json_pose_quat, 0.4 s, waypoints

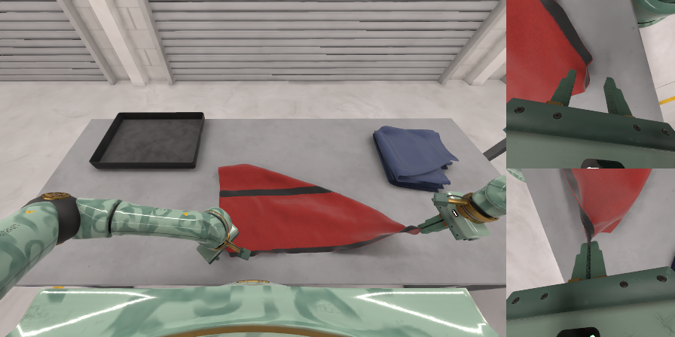R 294 -496 930, -1 18 -98, 100 2 -1, 3. L 258 95 837, 0 0 -100, -73 68 0, 45. Base. Head 0 54. Camera 103 -1 1493, 58 0 -81, 0 -100 0
{"right": {"position": [0.294, -0.496, 0.930], "rotation": [0.065, -0.699, -0.710, -0.060], "gripper": 0.003}, "left": {"position": [0.258, 0.095, 0.837], "rotation": [0.001, -0.401, 0.916, 0.002], "gripper": 0.045}, "base": [0.000, 0.000, 0.000], "head": [-0.001, 0.948]}

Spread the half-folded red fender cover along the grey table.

{"right": {"gripper": 0.000}, "left": {"position": [0.259, 0.095, 0.817], "rotation": [0.002, -0.400, 0.916, 0.000]}, "head": [0.001, 0.948]}
